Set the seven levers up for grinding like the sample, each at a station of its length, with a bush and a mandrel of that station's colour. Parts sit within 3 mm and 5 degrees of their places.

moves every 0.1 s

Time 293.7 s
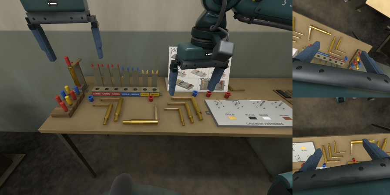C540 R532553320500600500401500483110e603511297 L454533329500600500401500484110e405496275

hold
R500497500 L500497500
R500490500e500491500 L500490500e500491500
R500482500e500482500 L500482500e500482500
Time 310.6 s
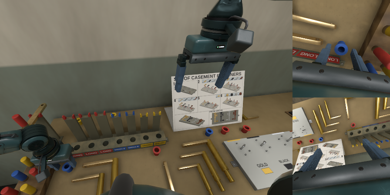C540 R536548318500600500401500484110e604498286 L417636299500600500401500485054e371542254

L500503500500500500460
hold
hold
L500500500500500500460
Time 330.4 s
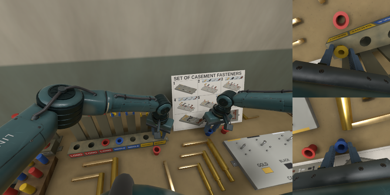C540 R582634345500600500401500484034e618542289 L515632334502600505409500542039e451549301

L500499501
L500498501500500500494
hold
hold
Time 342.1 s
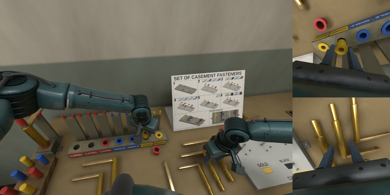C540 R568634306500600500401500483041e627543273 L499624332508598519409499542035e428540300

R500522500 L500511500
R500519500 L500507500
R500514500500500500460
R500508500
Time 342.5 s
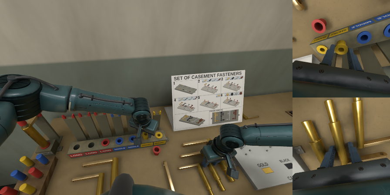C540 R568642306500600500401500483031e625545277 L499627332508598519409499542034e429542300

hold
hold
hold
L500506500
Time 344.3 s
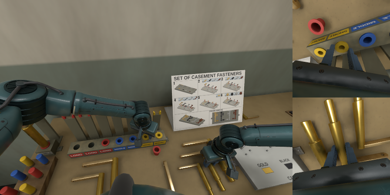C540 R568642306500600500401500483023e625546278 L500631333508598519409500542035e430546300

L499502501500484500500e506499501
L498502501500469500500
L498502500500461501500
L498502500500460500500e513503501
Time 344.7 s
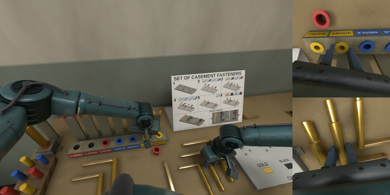C540 R568642306500600500401500483023e625546278 L499632333500598521400499505036e434546301

Re501503497 L498501500500460500500
L498501499500460500500
R500500500 L498501499500460500500
R500499500 L498501499500463500500e512505500
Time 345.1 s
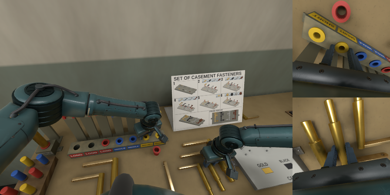C540 R568642306500600500401500483023e625547277 L498632333488598518414499448036e439548301

R500496500 L499501500500477500500
R500491500 L499501500500492500515
R499480501 L499500500
R498470502 L500498500
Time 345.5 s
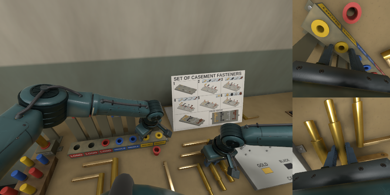C540 R568639306500600500401500483023e626546275 L498632332484598515427498432048e441549301

R495456505502500501500 L501495500
R490446509504500501500 L500490500
R482446517507499501500 L499481500500499500500
R475452525509498502500 L499469501500498499486
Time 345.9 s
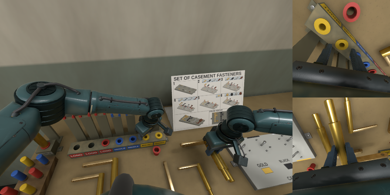C540 R565621309499600504401500483023e627542271 L498629332484598515427499432050e440546301

R468460532511498503500 L498454502500496498500
R464466536513498503500e484487532 L495442504499493497500e488468499
R461473540514497503500e480487535 L491439511497488496500e488468498
R460478543516497504500e478490534 L487441518495484494500e487474496
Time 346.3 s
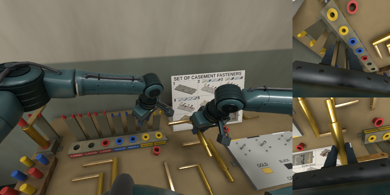C540 R549604325495597524402500479023e621537284 L496604335487598512435500424036e435534301

R461482544518497505500e479494529 L486445526495479492500
R463483545521496505500e480497525 L487447531496476492500
R468483543524496505500e481502520 L489448533497476491500
R474483541525497505500e485503515 L491447531498476490500
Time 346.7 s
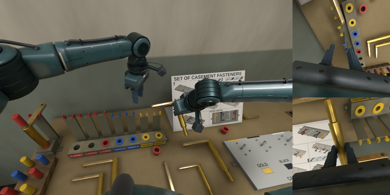C540 R533597344487585551403501474023e612536296 L490581348497600502465501406036e433526299

R481482536526498504500 L491445527498475490500
R485481530527498504500 L492444524499476490500
R488481523528499503500 L493452518500479491500
R487481519528500503500 L494463512500482492500
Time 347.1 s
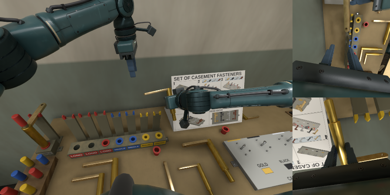C540 R526590358482558579404506474023e608540300 L487558358511599501500502400036e437519298

R481481515527501502500 L496482507499487494500
R474480513527501501500e474515520 L500499504499491496500
R464479509526501500500e460514526 L501508502
R456480505524502500500e452517527 L501508501
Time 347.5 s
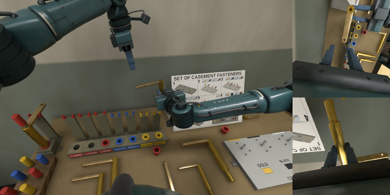C540 R517583363482527595403513478023e596547308 L486554361517598502514500401036e437518298

R454481502519502501500e450513524 L500505500
R458485501513501501500e457510517 L500502499
R470489500508500500500e470505510
R482493499e482502505
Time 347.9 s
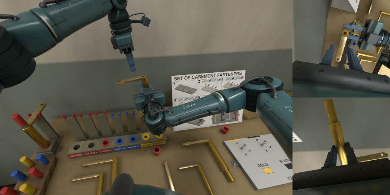C540 R497576364484502599403517484023e577552316 L486556361517598502514500401036e437519298

R493496499e493500502
R498498500501500501500e497499501
Re500500500
hold
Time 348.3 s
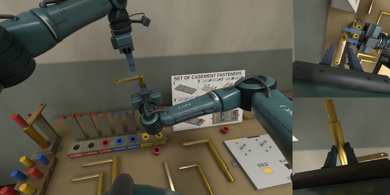C540 R495575364484501599403517485023e575552317 L486556361517598503514500401036e436519298

hold
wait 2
B499499500
B499495500
R501498499 B498490500
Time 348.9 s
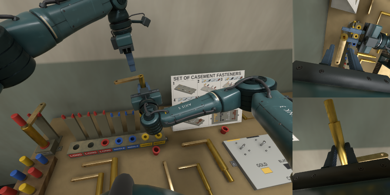C540 R495575364484501599403517484023e576552317 L486556361517598503514500401036e437519298

B497485500
B496480500
B495475499
B494471499
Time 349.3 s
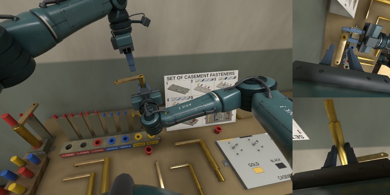C540 R495575364484501599403517485023e574552317 L486556361517598503514500401036e435519298

B493469499
B493466500
B493465500
B493464500
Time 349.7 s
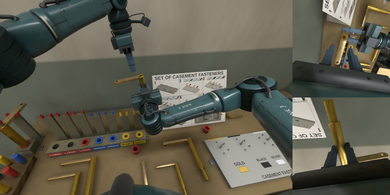C540 R495575364484501599403517485023e573552317 L486556361517598503514500401036e434519298

B492464499
B492464499
B493465499
B493467500
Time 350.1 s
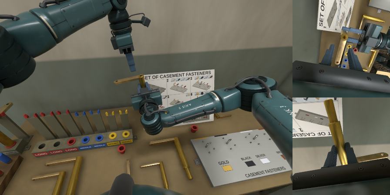C540 R495575364484501599403517484023e573552317 L486556361517598503514500401036e434519298

B494470500
B495474500
B496478499
B496483499
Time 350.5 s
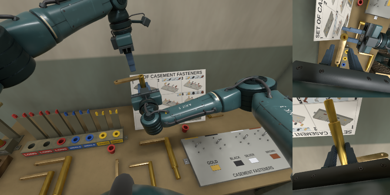C540 R495575364484501599403517484023e575552317 L486556361517598503514500401036e436519298

B497488500
B498493500
hold
hold
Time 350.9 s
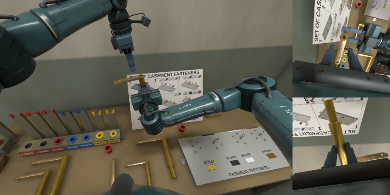C540 R495575364484501599403517484023e575552317 L486556361517598503514500401036e436519298

L502505498499501500500
L504511497498501500500
L506517498
L505521499
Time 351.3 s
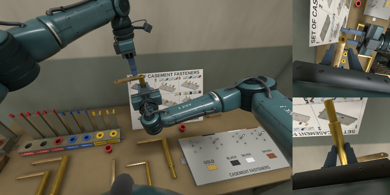C540 R495575364484501599403517485023e575552317 L488561360517599501513498401036e437521299

L503522499
L503520500
L503516500
L503512500500500500464
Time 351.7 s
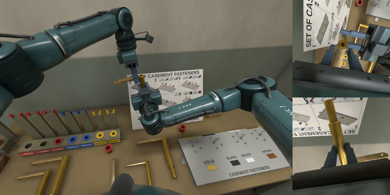C540 R495575364484501599403517484023e575552317 L490569360517599501513498401034e436526300

L501507500
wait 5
L500499499
hold
hold
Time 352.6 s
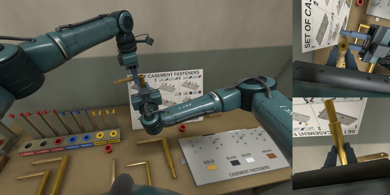C540 R495575364484501599403517484023e575552317 L490571360517599501513498401020e435527300

R500500500500500500515
hold
hold
hold
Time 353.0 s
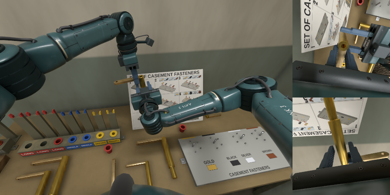C540 R495575364484500599403517484038e575552317 L490571360517599500513498401020e436527300

R501501497
R501501493
R502500487
R504500479
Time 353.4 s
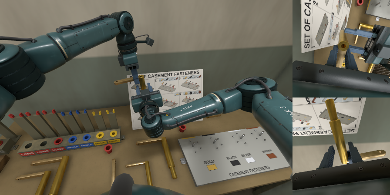C540 R496575360484501599403517484038e576553316 L490571360517599500513498401020e436527300

R504502472496500500500e501503499 L497497498501501500500
R505506467489501500500e501500500 L491498496501503500500
R504512465481503500497 L482499493501507501500
R504522463472504500500 L472499490501514502500
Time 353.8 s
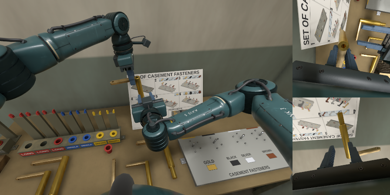C540 R498578348486516598402515483036e576554316 L486571358516599501508500400020e431527299

R504530459467504501500e496514498 L465500487502520502500e466498493
R504534454466504501500e495517497 L462501485502524502500e464498490
R504536450466504500500e494522496 L460502484502527503500
R504538447466503500500e495524494 L459502484502528503500
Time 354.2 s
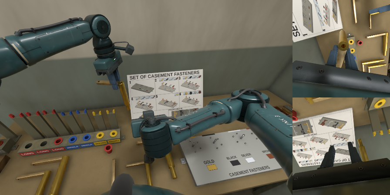C540 R500594326491566574401505484035e574562315 L467573352511599498468502405020e416527295

R504539446466502500500e497513496 L458504484502527503500
R504539446466501498500e500501500 L457505484502527502500
R504539448466500497500e502505497 L457506484502527502500
R504538453466500496500e505516493 L458508484502527502500
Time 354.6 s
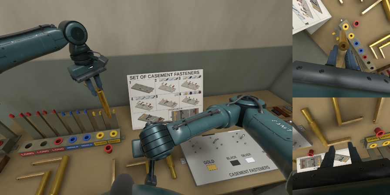C540 R502611303495594533401500484035e574566314 L449576345507600498433503426020e401529288

R504537462468500496500 L460511484502527503500
R502536474474500496500 L462513486502528503500
R501531486483500497500 L465516487502528503500
R501523494492500499500 L469521488502527503500
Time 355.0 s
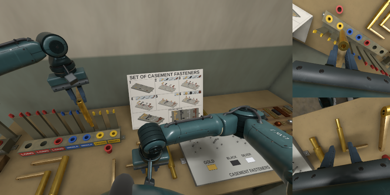C540 R502624294500600502401500484035e576574309 L434582339503600499411502455020e389533279

R501514498 L476523490502524502500
R501506500 L485522494501519502500e491507491
L492518497500513502500e497504497
L497513499e499503499
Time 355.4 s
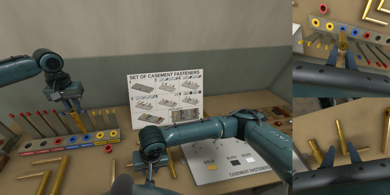C540 R503628293500600500401500484035e577576308 L427592336499600500401499483020e384537274

L500507499
hold
hold
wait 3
L501496500
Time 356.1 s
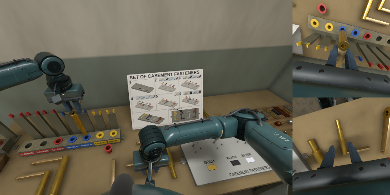C540 R503628294500600500401500484035e577576308 L426595336499600500401499484020e384538274

hold
L501496500
hold
hold
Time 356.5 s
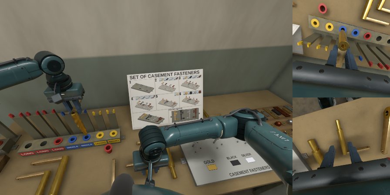C540 R503628294500600500401500484035e577576308 L427594336499600500401499484020e384538274

R499503501500500499500 L500502499499500500500
R498507502 L500506498
R498513502500499500500 L500508499499500500500
R499518502 L500506499
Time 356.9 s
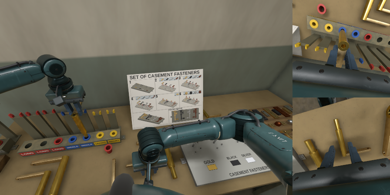C540 R502632294500600500401500483035e576577308 L427598336499600499401499484020e384539275

R500521501 L500505499
R500521500 L500505500
R500518499 L500505500
R500514500501500500465 L500505500
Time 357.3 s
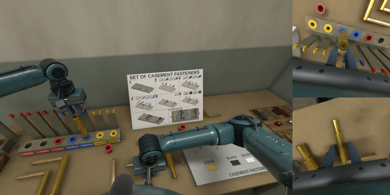C540 R502640295500600500401500483035e576581306 L427601336499600499401499484020e384540275

R501508500 L500503499
R500503500500500500500
hold
hold
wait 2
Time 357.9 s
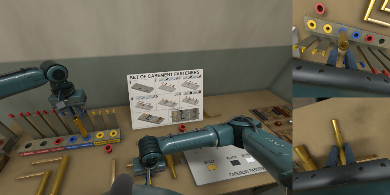C540 R502642295500600500401501483018e576582305 L426602336499600499401499484020e384541275

L500504500
L500511500
R500497499 L500515500
R500492499e500494504 L500512500500500501514
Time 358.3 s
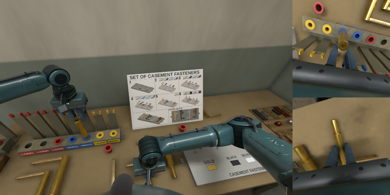C540 R502642295501600500401501483018e576581305 L426605336499600499401499484020e384543275

R500482501501500500500 L500506499
R500474502503500500500
R503465509508502501500
R507463518513503502500
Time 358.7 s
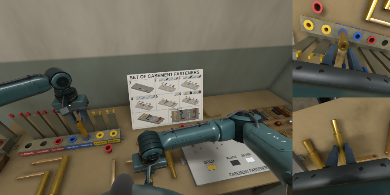C540 R502631296500600506401501484018e576577308 L426608336499600499401499484034e384544275

R512470529518504503500
R516480538522505503500
R518489544524506503500e522486498 L500497500
R519493548525506504500e522489494 L500492500
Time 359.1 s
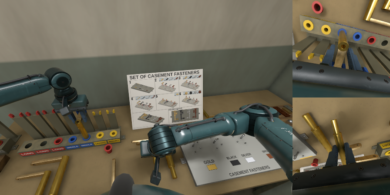C540 R509622312497593536400500492018e584570309 L426607336499600499401498484034e384544275

R518494549525506504500e520493493 L500484500
R517494550525506502500e515496494 L501477500500498499500
R514492550525506501500e508497497 L505471505500491499500
R510490549525506500500 L511467511501482498500
